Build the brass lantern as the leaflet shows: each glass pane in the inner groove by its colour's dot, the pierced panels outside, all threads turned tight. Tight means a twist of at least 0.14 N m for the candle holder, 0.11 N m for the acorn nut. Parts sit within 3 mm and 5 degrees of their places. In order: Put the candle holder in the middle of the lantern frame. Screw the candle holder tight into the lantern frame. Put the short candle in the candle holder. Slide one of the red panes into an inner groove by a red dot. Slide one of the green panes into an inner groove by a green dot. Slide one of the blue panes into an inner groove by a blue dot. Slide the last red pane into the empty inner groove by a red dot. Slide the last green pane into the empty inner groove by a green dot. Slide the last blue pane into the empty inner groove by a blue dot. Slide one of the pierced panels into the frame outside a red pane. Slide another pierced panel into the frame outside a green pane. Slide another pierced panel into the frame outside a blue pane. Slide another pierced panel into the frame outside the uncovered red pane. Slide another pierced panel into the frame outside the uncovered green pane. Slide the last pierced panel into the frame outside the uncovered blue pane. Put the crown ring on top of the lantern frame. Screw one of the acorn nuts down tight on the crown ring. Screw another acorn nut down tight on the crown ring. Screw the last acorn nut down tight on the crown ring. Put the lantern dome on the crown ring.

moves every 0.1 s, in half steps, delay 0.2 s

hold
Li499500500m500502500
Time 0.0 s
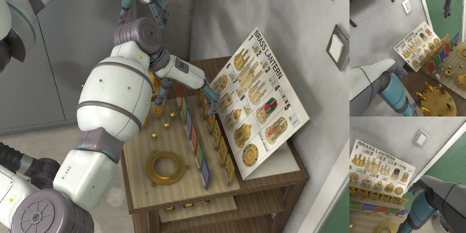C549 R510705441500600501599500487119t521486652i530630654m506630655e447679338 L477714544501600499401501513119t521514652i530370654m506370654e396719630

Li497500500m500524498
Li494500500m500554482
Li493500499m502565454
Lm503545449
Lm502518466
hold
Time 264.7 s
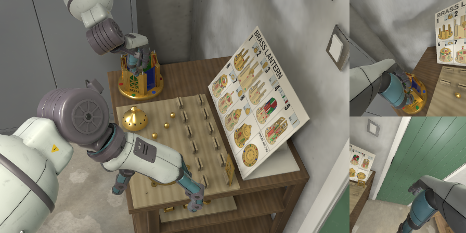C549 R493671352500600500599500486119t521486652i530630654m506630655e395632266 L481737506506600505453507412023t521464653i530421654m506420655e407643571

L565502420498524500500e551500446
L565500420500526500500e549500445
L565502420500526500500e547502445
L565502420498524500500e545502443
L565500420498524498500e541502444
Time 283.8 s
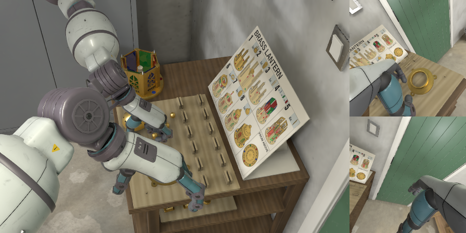C549 R493671352500600500599500486119t521486652i530630654m506630655e395632266 L485756442496600499400496502024t524473633i525411635m509446593e413688551

L499510472502490500500e515514467
L500506486500496500500e507508484
L499502496
hold
hold
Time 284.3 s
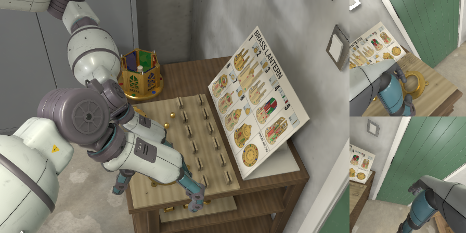C549 R493671352500600500599500486119t521486652i530630654m506630655e395632266 L485758436495600499400495497024t524472633i525411635m509446593e417692543

L500516500
L502536500
L502552500500498500500
L502556502e492522489
L500554502
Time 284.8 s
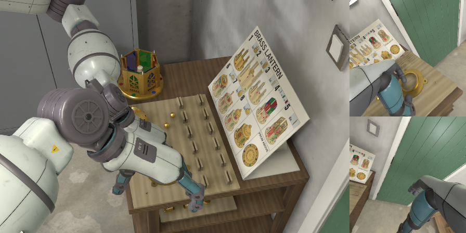C549 R493671352500600500599500486119t521486652i530630654m506630655e395632266 L486765436495600499400495496024t524472633i525411635m509446593e415696542

L500542500
L500532500
L500520498
L500508500
Li500500501
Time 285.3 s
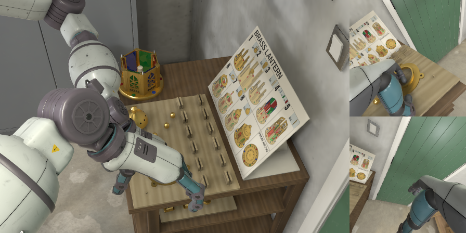C549 R493671352500600500599500486119t521486652i530630654m506630655e395632266 L486775437495600499400495496023t524472633i525412635m509446593e413700540

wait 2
Lt500497500i500503501
Lt500495500i500504501
Li500504501
Lt500497500i500504501
Lt500498500i500504501
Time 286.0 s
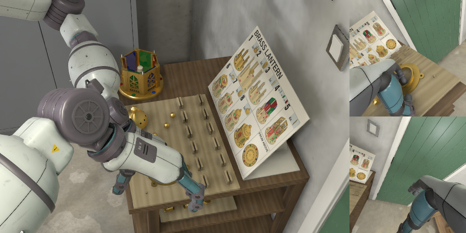C549 R493671352500600500599500486119t521486652i530630654m506630655e395632266 L486775437496600499400496496018t524469633i525415634m509446593e413700540

Lt500498500i500504501
Lt500497500i500504501
Lt500497500i500504501
Lt500497500i500504501
Lt500497500i500499501
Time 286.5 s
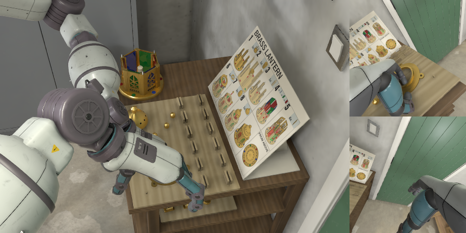C549 R493671352500600500599500486119t521486652i530630654m506630655e395632266 L486775437495600499400495496010t524464634i526422635m509446593e413700540

Lt500497499
Lt500499498i500502499m500500499
Lt501495497i501508497m500500496
Lt501490495i502513495
Lt502487495i503514494m500500496
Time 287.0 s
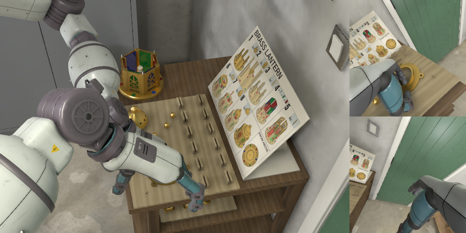C549 R493671352500600500599500486119t521486652i530630654m506630655e395632266 L486776437495600499400495496008t524462633i526422635m509446593e413700540

Li503514494m500500496
Lt501486494m500500496
Li502514494m500500496
Lm500500496
L498502498
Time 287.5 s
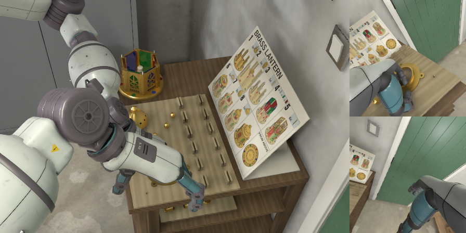C549 R493671352500600500599500486119t521486652i530630654m506630655e395632266 L486775437495600499400495495008t525463633i527423635m509445585e413700540

L498496498t501486494m500500496
L498490498
L500484500
L502482500m500499498
L500482500e509486503
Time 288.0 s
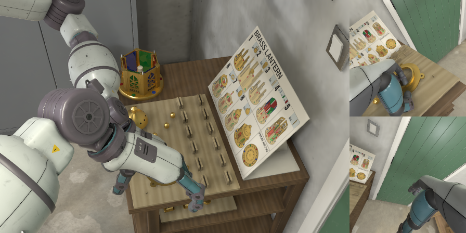C549 R493671352500600500599500486119t521486652i530630654m506630655e395632266 L486774437495600499400495496008t524463633i527424636m509445580e413700540

L500478500
L500472500
L500472500
L500476500
L500484500
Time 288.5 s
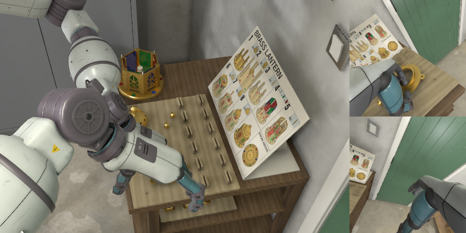C549 R493671352500600500599500486119t521486652i530630654m506630655e395632266 L486768437495600499400495496008t524462633i527423636m509444578e415697542

hold
hold
hold
hold
L496486511500498498500i502515491
L492472526500494498500
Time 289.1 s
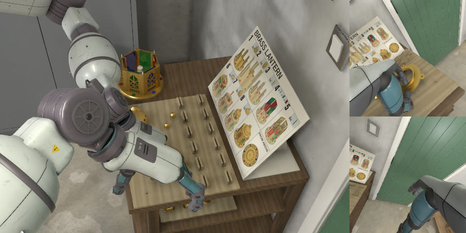C549 R493671352500600500599500486119t521486652i530630654m506630655e395632266 L486766437494600499400494496008t524462633i527423636m509444578e415696542

L490454544500490498500e488476537
L486444557500486498500e482470546
L483438574501482496500e473470555
L480442585501480496500e464472561
L477454591500478498500e456476563
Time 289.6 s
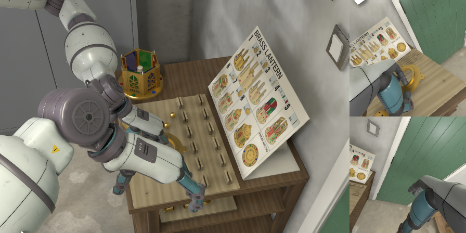C549 R493671352500600500599500486119t521486652i530630654m506630655e395632266 L483756447496600498401496487008t523463633i526423636m509444578e410690553

L478460597499478496500e450476564
L477466599501476496500e446478562
L477468599502476498500e445478556
L477468599502476498500e443476555
L475474600502476498500e440476553
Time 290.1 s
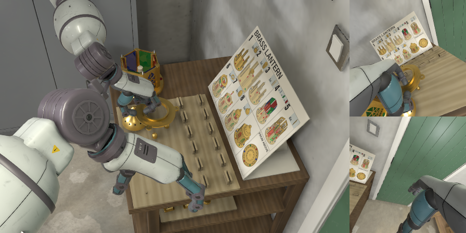C549 R493671352500600500599500486119t521486652i530630654m506630655e395632266 L477744473500600497406499466008t523463633i526423636m509444578e396684570

L477478601501476496500e438478550
L477480601503476495500e437476548
L475486602504476497500e436478542
L477490599502476498500t503487495e436480538
L480496593501478496500e439482533
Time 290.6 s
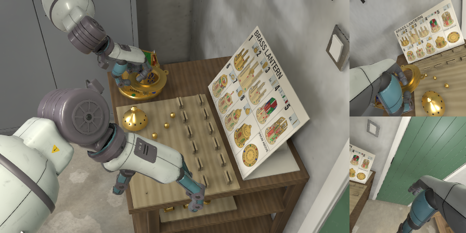C549 R493671352500600500599500486119t521486652i530630654m506630655e395632266 L470738501503600498416502446008t523463633i526423636m509444578e378678584

L480502581504480497500e448486525
L485508564504484497500e460492517
L490514546502488498500
L493524528
L498518513
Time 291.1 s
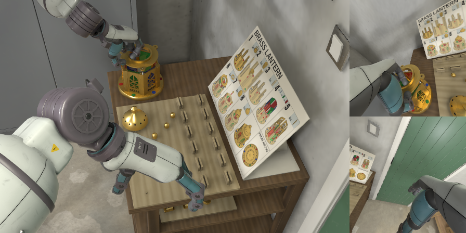C549 R493671352500600500599500486119t521486652i530630654m506630655e395632266 L465740524505600500428504431008t524463634i526424636m509444578e364675590

L498512502
hold
hold
hold
L502504500504500499500
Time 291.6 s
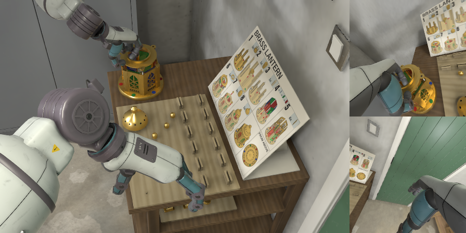C549 R493671352500600500599500486119t521486652i530630654m506630655e395632266 L464743526505600500428504430008t524463634i526424636m509444578e363676590

L502508502504502501500
L502512502
L502510500
L500510498502500500500
L500506500
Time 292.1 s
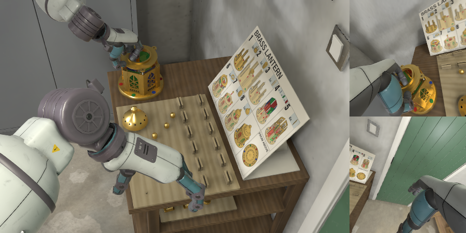C549 R494671352500600500599500486119t521486652i530630654m506630655e395632266 L465746526504600502428504431008t524463634i526424636m509444578e364677590

L500504500
hold
hold
hold
L500502500
L500508500502502500500
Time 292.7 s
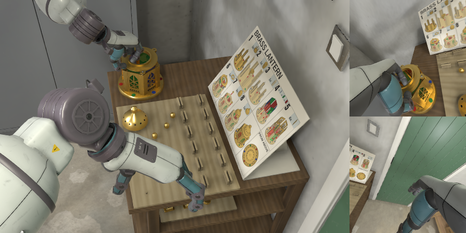C549 R493671352500600500599500486119t521486652i530630654m506630655e395632266 L465747526504600502428505431008t524463634i526424636m509444578e364678589

L500510500
L500506500502502502500
L500502500
hold
L498500500500500498500
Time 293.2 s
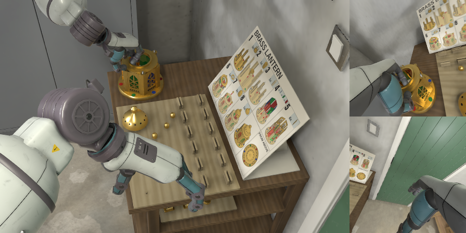C549 R493671352500600500599500486119t521486652i530630654m506630655e395632266 L465749526503600503427504432008t524463634i526424636m509444578e365678589

hold
hold
L500502500500500500500t502490496i502511493
Lt501497499i501504498
Lt500501500i500499500
hold
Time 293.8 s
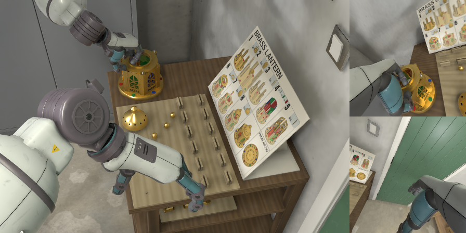C549 R493671352500600500599500486119t521486652i530630654m506630655e395632266 L465749526503600503427504432009t524463633i526424636m509444578e364678589

L500500500t500501500i500499500
Lt500502500i500499500
Lt500504500i500497500
Lt500506500i499492499m500501504
Lt500509501i498490499m500501507
Lt500509501i498491500m500500507
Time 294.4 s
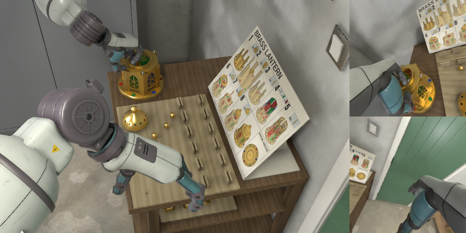C549 R493671352500600500599500486119t521486652i530630654m506630655e395632266 L465749526503600503427504432014t524466633i526420636m509444578e364679589

Lt500505500m500500508
Lm500500507
Lt500500499m500500505
Lm500500503
L500496500t500499500
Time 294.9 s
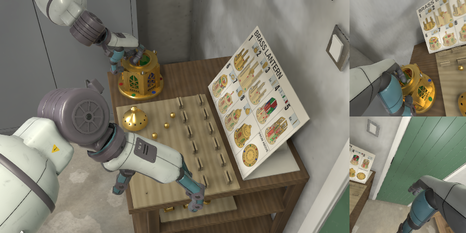C549 R493671352500600500599500486119t521486652i530630654m506630655e395632266 L465749526503600503427504432027t524475633i525409636m509445591e364679589

L500480500e505486503
L500464500e505478505
L500448500e503476506
L500440500e503476506
L500450498
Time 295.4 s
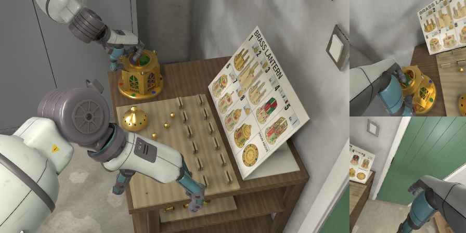C549 R493671352500600500599500486119t521486652i530630654m506630655e395632266 L465744526504600503427505432026t524474633i525409636m509446593e364675590

L500468500
L500486500
hold
hold
hold
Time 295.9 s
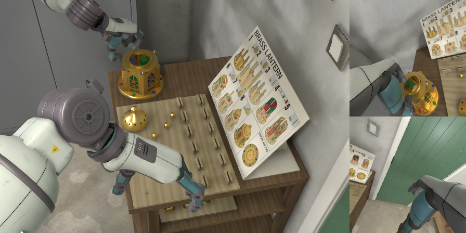C549 R493671352500600500599500486119t521486652i530630654m506630655e395632266 L465734526503600503427504432026t524474633i525409636m509446593e365672591

Lt500501501i499498502
Lt501506509i498491511
Lt501519518i497477517
Lt499531517i498470514
Lt500531508i500477505
Lt498519500
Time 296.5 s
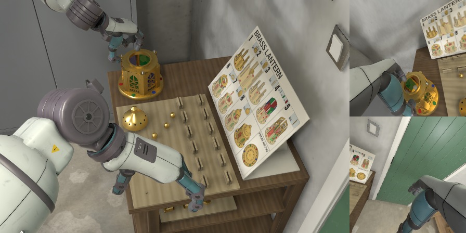C549 R493671352500600500599500486119t521486652i530630654m506630655e395632266 L465734526503600503427504432068t524501653i521378654m509446593e365672591

Lt497507499i500495499
Lt498503499
hold
hold
hold
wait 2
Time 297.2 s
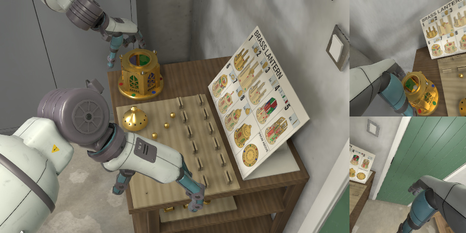C549 R493671352500600500599500486119t521486652i530630654m506630655e395632266 L465734526503600503427504432086t522514652i521371653m509446593e365672591

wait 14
L507500495500494500500t499494502i500506502
L516500487500488500500t499491502i500510502
L528502475500482500500t500489501i500510501
L537504467500474502500t500489500i500508500
L542504460500468502500t500490500i500508500e583526453
L544504460500466500500t500490500i500509500e584524447
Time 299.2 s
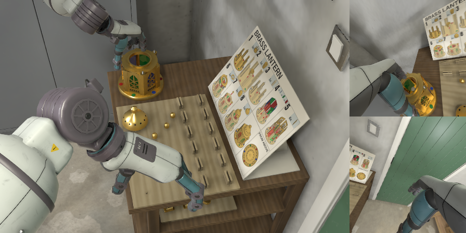C549 R493671352500600500599500486119t521486652i530630654m506630655e395632266 L470735521503600503437504423067t522501654i521383655m509446593e375676585

L545502458500466500500t500490500i500510500e581526441
L545502458500466500500t500490500i500510500e578524438
L545504458500466500500t500490500i500511500e581502441
L545506458500466502500t500491500i500511500e584480445
L546512460500466502500t500491500i500511500e581470443
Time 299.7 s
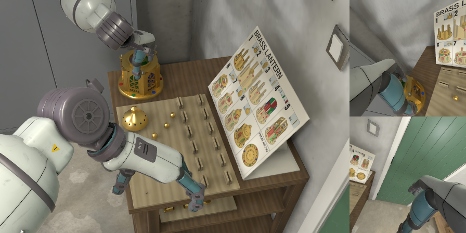C549 R493671352500600500599500486119t521486652i530630654m506630655e395632266 L482736510502600501465502406043t521486654i521399655m509446593e397681570

L546522460500466500500t500491500i501510500e575470440
L546534460500466500500t500491500i501506500e568476437
L544542460498468500500t500491500i501506500e566480434
L542544462498468500500t500499499i500505499e560480435
L542540464500468498500t501491498i502513498m500500497e555478433
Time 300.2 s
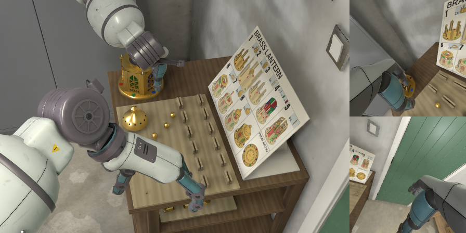C549 R493671352500600500599500486119t521486652i530630654m506630655e395632266 L495743499500600501497501400022t521472654i523413655m509446593e418675553

L537534469500474498500t500498500i500501500m500500501e547480441
L528526475500480498500t500494499i500503499m500500499e534486451
L517520483500486500500t499502501i499495501m500500502e520496466
L512510490500492500500m500500501e511502480
L506506497498496500500e505504491
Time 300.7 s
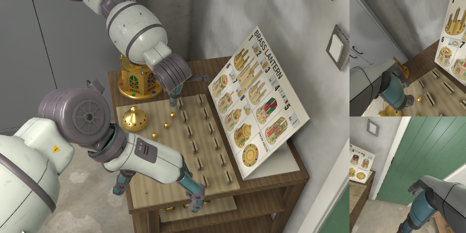C549 R494671352500600500599500486119t521486652i530630654m506630655e395632266 L504752491500600500520500402013t522466653i523419654m509446592e429671538

hold
L500498500500500498500i500499500
hold
hold
L500514500
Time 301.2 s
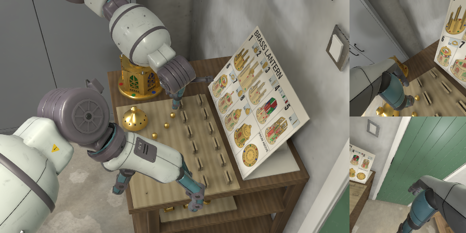C549 R493671352500600500599500486119t521486652i530630654m506630655e395632266 L504753490501600500522500402018t521469654i523416655m509446593e429671537

L500532498
L497546496
L499548496
L500548500
L500544500498500500500e499516492
